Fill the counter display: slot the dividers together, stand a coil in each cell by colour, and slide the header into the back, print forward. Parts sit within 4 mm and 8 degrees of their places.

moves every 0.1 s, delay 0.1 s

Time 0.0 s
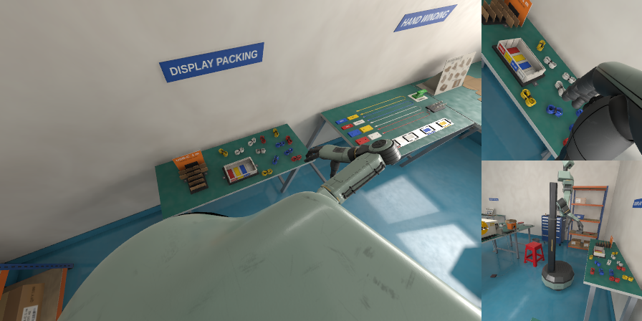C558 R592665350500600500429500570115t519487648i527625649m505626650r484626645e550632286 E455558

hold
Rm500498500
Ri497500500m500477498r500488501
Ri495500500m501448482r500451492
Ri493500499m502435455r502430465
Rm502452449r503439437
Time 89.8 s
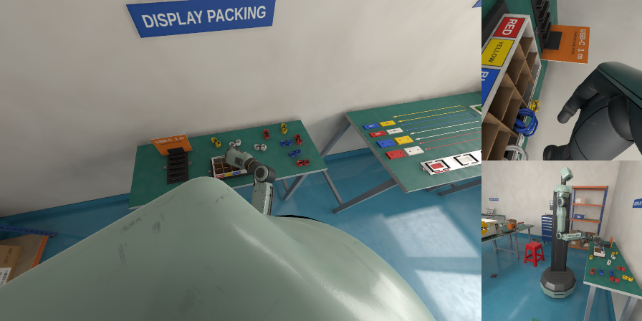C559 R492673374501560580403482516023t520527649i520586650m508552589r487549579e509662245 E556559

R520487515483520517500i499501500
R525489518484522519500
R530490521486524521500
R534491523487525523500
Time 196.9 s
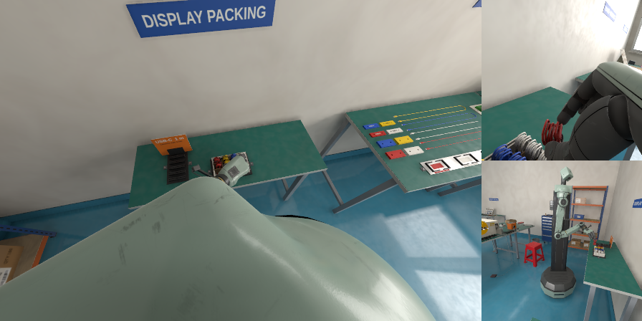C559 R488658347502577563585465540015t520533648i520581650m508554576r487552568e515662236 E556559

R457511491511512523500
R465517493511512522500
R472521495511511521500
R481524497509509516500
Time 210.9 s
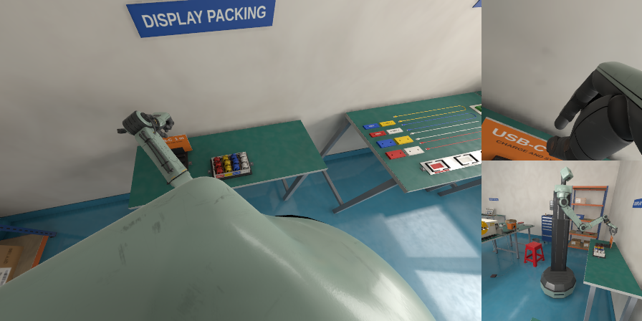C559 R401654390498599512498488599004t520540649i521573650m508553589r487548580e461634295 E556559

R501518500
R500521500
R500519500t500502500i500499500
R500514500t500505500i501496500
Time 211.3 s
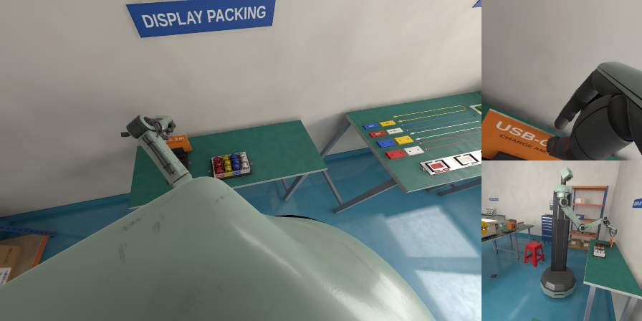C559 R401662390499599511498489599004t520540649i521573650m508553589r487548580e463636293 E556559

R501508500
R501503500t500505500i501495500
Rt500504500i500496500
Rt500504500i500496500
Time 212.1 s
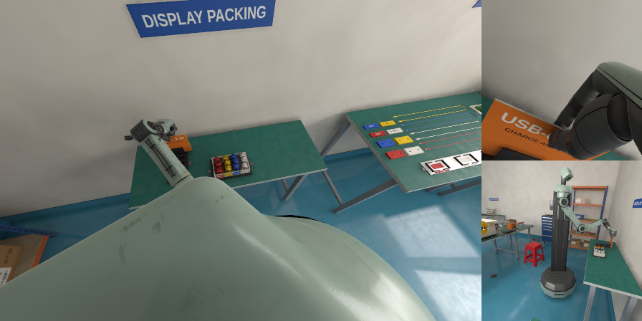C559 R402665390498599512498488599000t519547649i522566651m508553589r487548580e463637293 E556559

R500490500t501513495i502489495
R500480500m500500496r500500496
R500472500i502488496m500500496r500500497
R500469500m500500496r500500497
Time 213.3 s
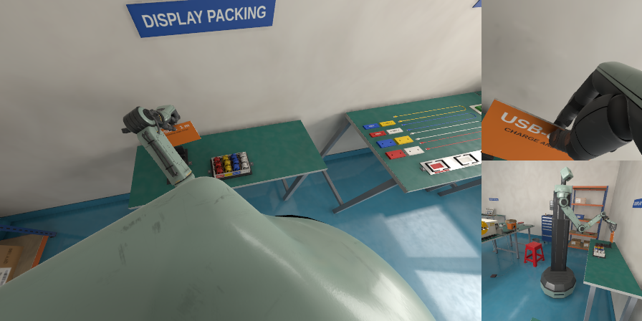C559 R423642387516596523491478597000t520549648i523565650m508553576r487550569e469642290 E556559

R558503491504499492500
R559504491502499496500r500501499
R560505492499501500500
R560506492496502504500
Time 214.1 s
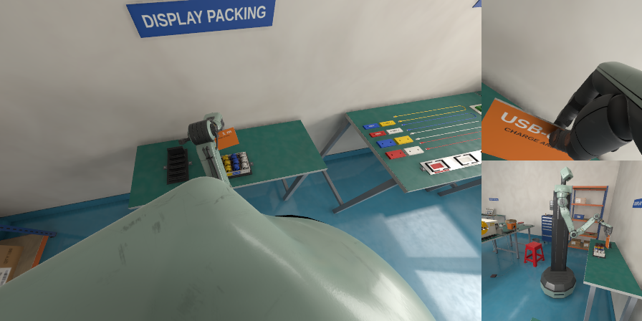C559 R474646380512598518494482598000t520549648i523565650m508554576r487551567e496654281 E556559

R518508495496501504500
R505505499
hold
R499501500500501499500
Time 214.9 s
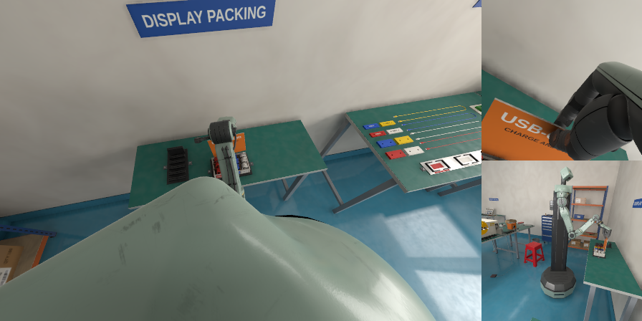C559 R480649378507599514497487599000t520549648i523565650m508554576r487551567e499655280 E556559

R501505500
R501503500
R500503500
R499503501
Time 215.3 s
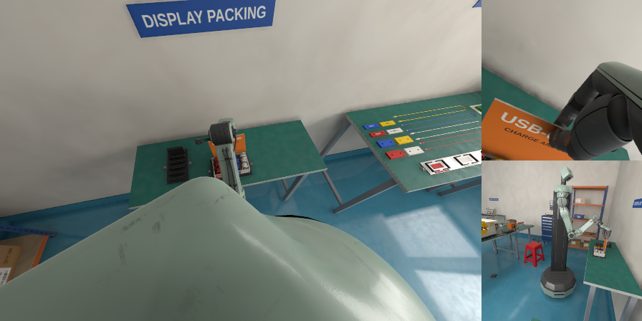C559 R481651378507599513497487599000t520549648i523565650m508554576r487551567e499656278 E556559

R499502502
R500501502
R500501502
R500501502t503512496
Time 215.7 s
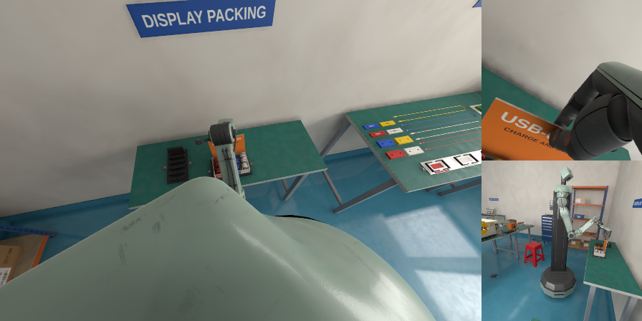C559 R480652378507599513497487599000t520549648i523565650m508554576r487551567e499656278 E556559

R499501502
R499502501
hold
hold
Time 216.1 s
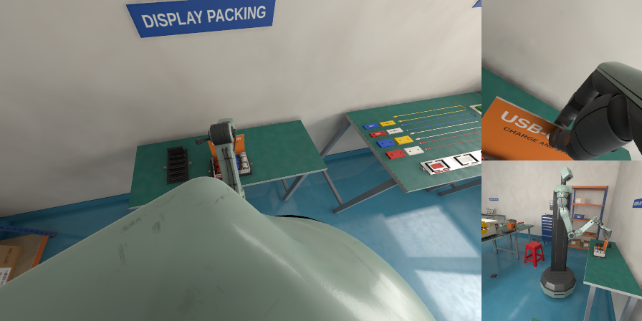C559 R480653379507599513497487599000t520549648i523565650m508554576r487551567e499656278 E556559

hold
R498501496502500501500
R496502493
R497503495501499501500
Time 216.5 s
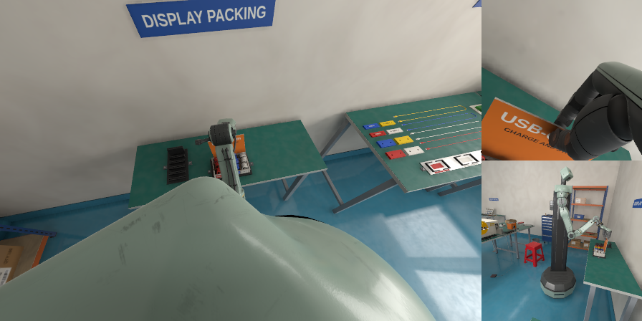C559 R479654378507599515497485599000t520549648i523565650m508554576r487551567e499657276 E556559

R500503499500499502500
R503503501499500504500
R505503501499500504500
R505505501500500504500
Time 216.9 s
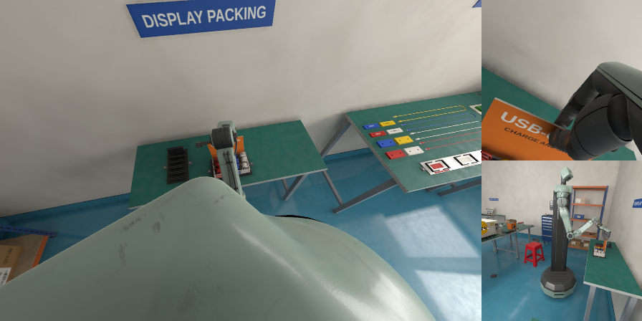C559 R480655378502599515497486599000t520549648i523565650m508554576r487551567e501657275 E556559

R505509500500500503500
R504513500
R503516501500500501500
R502515501
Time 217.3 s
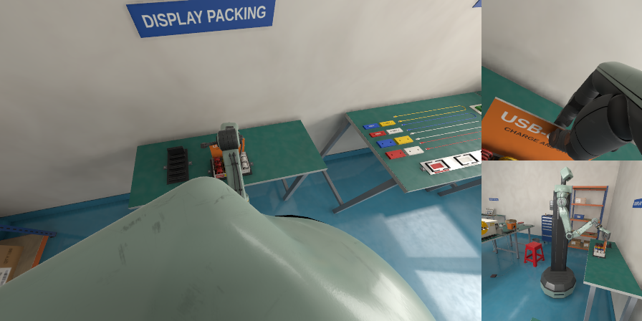C559 R481659378499599514497486599000t520549648i523565650m508554576r487551567e502658272 E556559

R501513500
R500509499
R500505499
R500502500
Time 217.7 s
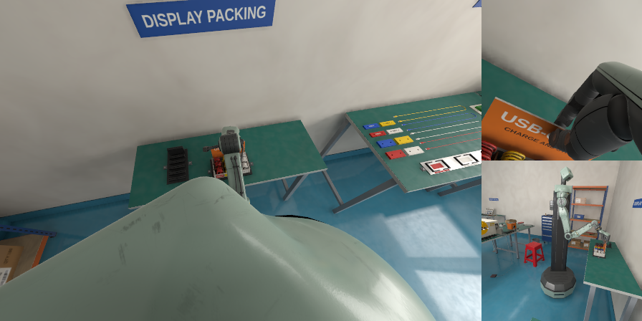C559 R482665378498599514497486599000t520549648i523565650m508554576r487551567e503659269 E556559

hold
hold
hold
Rt501506498i500494498
Rt501500500i500499500
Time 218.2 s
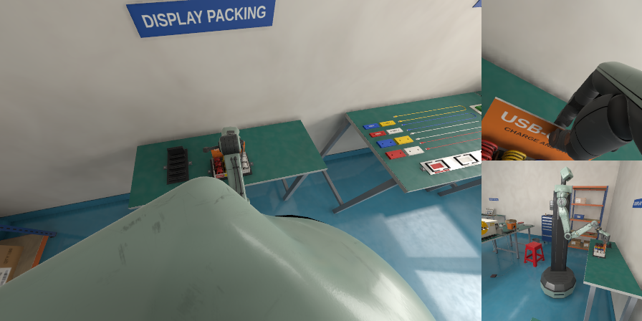C559 R482665378498599514497486599000t520548648i523565650m508554576r487551567e503659269 E556559

Rt500499500i500501500
hold
Rt500499500i500501500
Ri500501500
Rt501495500i500505500m500500501r500500501
Rt500494500i499506500m500501504r500498506
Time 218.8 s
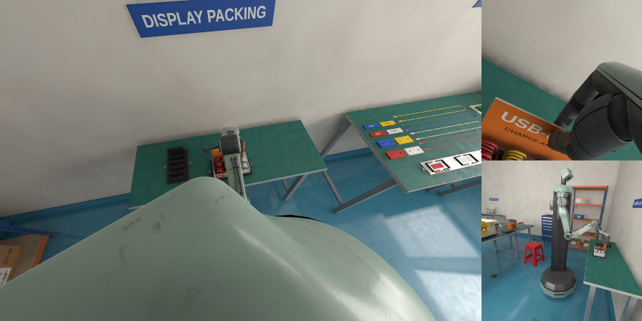C559 R482665378498599514497486599000t520546649i522567650m508554576r487551567e503659269 E556559

Rm500500506
Rt499497500m500499509r500499506
Rr500499507
Rm499501504
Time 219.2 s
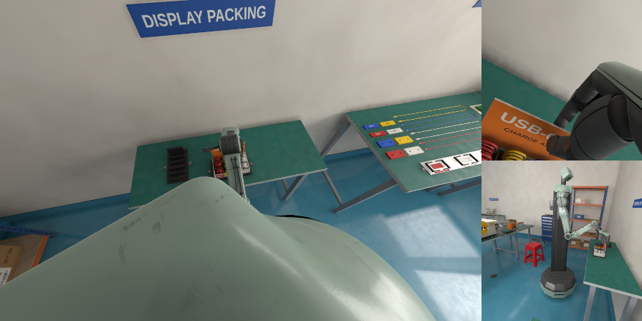C559 R482665378498599514497486599004t520540648i522573650m508553584r487549574e503659269 E556559

R500496500m499500503r500499504
R500489500m500499503r500500502
R500481500m500499503
R500476500
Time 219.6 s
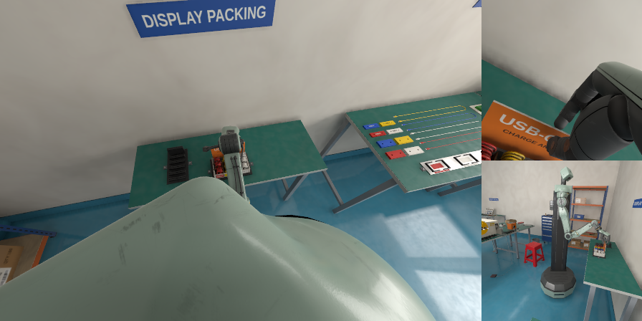C559 R482662378498599514497486599003t520540648i522573650m508553588r487548579e503658272 E556559

R490478496496500497500m500500501
R473483490489500493500
R456488484490500493500
R446492480497500498500
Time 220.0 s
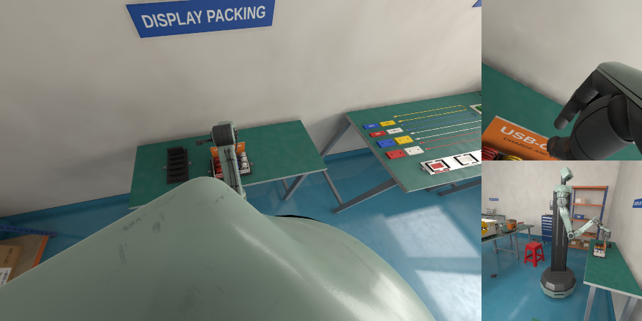C559 R474653375504600506497495600003t519540648i521573650m508553590r487549580e495654281 E556559

R449494479504500503500t500496500i499503500
R460493482508500506500t500493500i499507499
R475494489507500506500t500490500i498510499
R490498496t500490500i499511500
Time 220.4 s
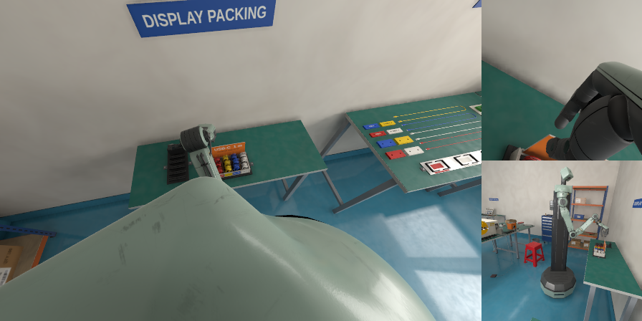C559 R454650367500599512497488599010t519535648i521577650m508553590r487549580e490656275 E556559

R498500500501499501500
hold
hold
hold
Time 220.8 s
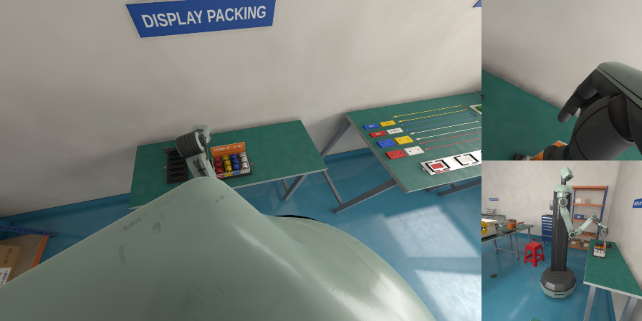C559 R452650366499599514497486599023t519527648i520586650m508553590r487549580e490656274 E556559

hold
hold
hold
hold
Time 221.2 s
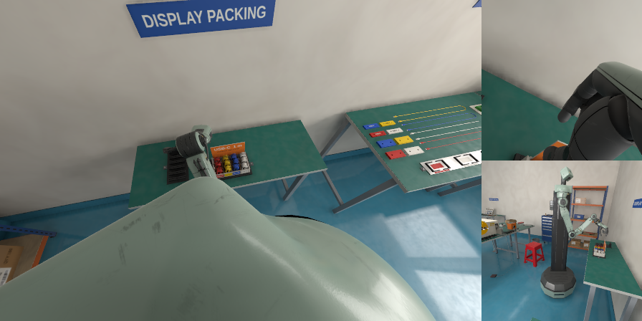C559 R453650366499599514497486599023t519527648i520586650m508553590r487549580e490656274 E556559

hold
hold
hold
hold
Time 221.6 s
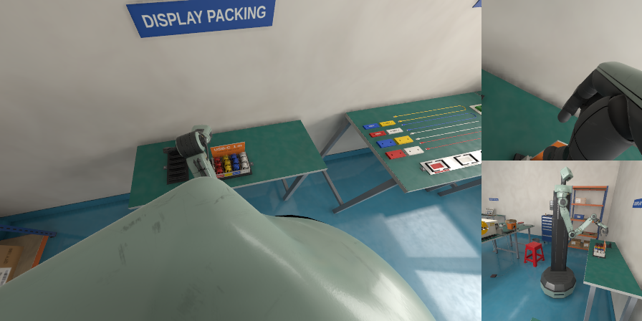C559 R452650366499599514497486599023t519527648i520586650m508553590r487549580e490656274 E556559

hold
hold
hold
hold
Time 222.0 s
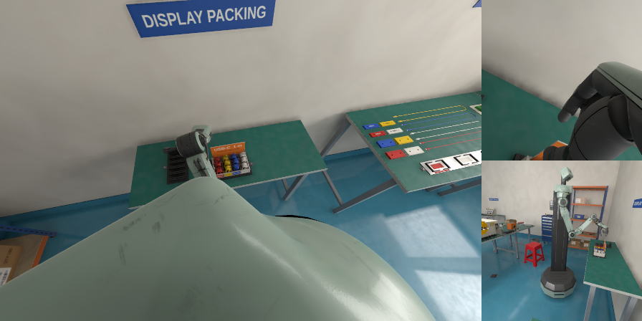C559 R452650366499599514497486599023t519527648i520586650m508553590r487549580e490656274 E556559

done
